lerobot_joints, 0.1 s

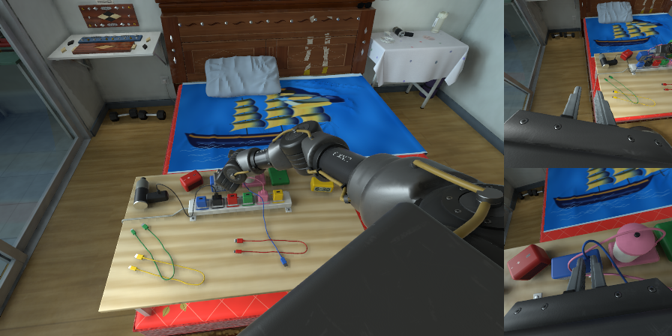R joints 61 24 -108 56 -25 -42 -41, 689 -334 846, 61 -30 -73, -44 -90 0, 11. L joints 97 70 -116 117 -20 -13 78, 571 328 1148, 65 -44 -62, -66 -72 -19, 25. Torso joints 907. Base. Head -35 48. Camera 111 -44 1601, 55 -38 -74, -57 -82 0
{"right_j1.pos": 61.4, "right_j2.pos": 23.9, "right_j3.pos": -107.7, "right_j4.pos": 55.8, "right_j5.pos": -24.5, "right_j6.pos": -41.9, "right_j7.pos": -41.5, "right_grip.pos": 10, "left_j1.pos": 97.4, "left_j2.pos": 69.9, "left_j3.pos": -115.9, "left_j4.pos": 116.8, "left_j5.pos": -19.8, "left_j6.pos": -12.9, "left_j7.pos": 78.4, "left_grip.pos": 23, "t1.pos": 906.6, "forward.pos": 0.0, "left.pos": 0.0, "turn_left.pos": 0.0, "pan.pos": -35.0, "tilt.pos": 47.9}

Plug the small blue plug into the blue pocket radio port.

{"right_j1.pos": 61.1, "right_j2.pos": 23.3, "right_j3.pos": -107.7, "right_j4.pos": 54.2, "right_j5.pos": -24.8, "right_j6.pos": -40.2, "right_j7.pos": -42.0, "right_grip.pos": 0, "left_j1.pos": 97.5, "left_j2.pos": 69.7, "left_j3.pos": -115.8, "left_j4.pos": 116.6, "left_j5.pos": -20.0, "left_j6.pos": -12.8, "left_j7.pos": 78.6, "left_grip.pos": 23, "t1.pos": 906.0, "forward.pos": 0.0, "left.pos": 0.0, "turn_left.pos": 0.0, "pan.pos": -35.0, "tilt.pos": 47.9}
